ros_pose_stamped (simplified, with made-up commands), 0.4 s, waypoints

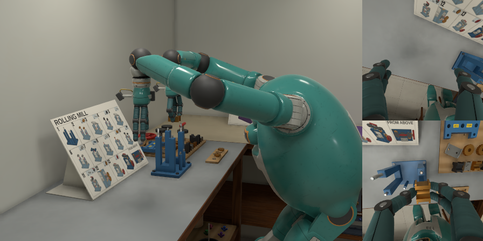R 461 -95 1007, -4 -4 -100, -25 -97 5, 22, tips 0 -19 144, 12 20 146, -12 20 146. L 536 230 1030, 0 0 -100, 0 -100 0, 126, tips 0 75 145, 12 -74 147, -12 -74 147. Base. Camera 313 1592 1369, 7 -97 -22, -100 -7 -1
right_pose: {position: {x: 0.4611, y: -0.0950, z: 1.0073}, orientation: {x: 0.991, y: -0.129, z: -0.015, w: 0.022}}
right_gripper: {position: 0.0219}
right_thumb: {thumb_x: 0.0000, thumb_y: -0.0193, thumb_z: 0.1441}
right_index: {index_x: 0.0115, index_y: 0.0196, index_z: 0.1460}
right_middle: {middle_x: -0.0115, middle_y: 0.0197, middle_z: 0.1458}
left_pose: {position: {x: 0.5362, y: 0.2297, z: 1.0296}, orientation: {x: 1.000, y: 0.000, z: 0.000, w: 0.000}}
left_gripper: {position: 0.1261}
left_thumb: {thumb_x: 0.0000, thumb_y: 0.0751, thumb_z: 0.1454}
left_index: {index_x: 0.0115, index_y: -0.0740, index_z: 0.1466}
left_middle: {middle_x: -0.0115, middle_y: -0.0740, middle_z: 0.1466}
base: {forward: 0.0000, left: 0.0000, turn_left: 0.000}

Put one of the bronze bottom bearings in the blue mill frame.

right_pose: {position: {x: 0.4622, y: -0.0937, z: 0.9717}, orientation: {x: 0.991, y: -0.133, z: -0.019, w: 0.027}}
right_gripper: {position: 0.0073}
right_thumb: {thumb_x: 0.0000, thumb_y: 0.0041, thumb_z: 0.1333}
right_index: {index_x: 0.0115, index_y: 0.0007, index_z: 0.1383}
right_middle: {middle_x: -0.0115, middle_y: 0.0007, middle_z: 0.1388}
left_pose: {position: {x: 0.5363, y: 0.2296, z: 1.0294}, orientation: {x: 1.000, y: 0.000, z: 0.000, w: 0.000}}
base: {forward: -0.0001, left: 0.0001, turn_left: 0.000}
